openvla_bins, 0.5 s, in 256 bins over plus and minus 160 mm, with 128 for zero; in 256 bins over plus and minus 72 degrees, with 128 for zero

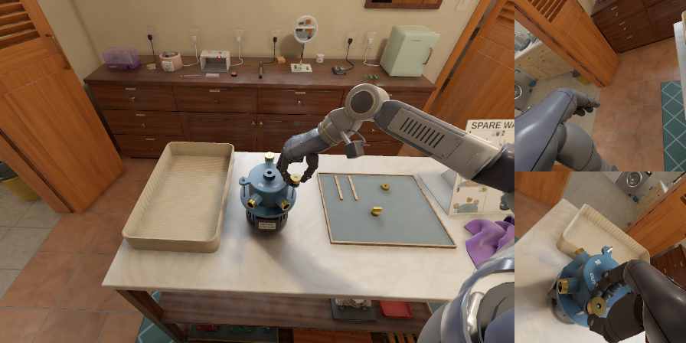R 98 16 600, 0 72 70, -99 -10 11, 20, tips 14 29 124, 24 63 125, 6 63 125, -10 40 59, -21 40 53. L -495 105 358, -1 71 70, 53 60 -60, 96, tips 15 12 123, 21 -106 124, 4 -106 125, -13 -107 122, -28 -104 102. Base. Head -12 45. Camera 638, 1 -71 -70

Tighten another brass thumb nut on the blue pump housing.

128 128 128 128 181 181 13 128 128 128 127 127 128 128 128 128 128 128 127 128 128 127 128 128 128 128 128 128 255 128 128 128 128 128 128 128 128 128 128 128 128 128 128 128 128 128 128 128 128
